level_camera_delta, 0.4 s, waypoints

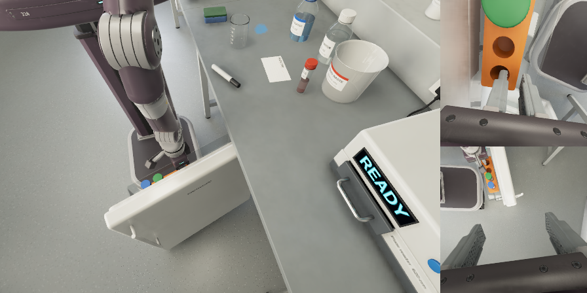R -353 279 125, 29 96 4, 48 -11 -87, 94. L -160 731 340, -2 100 -2, -52 1 86, 21. Camera 1344, -2 87 50, 100 2 0

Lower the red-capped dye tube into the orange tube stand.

R500500500500500500500 L494407511493497522500
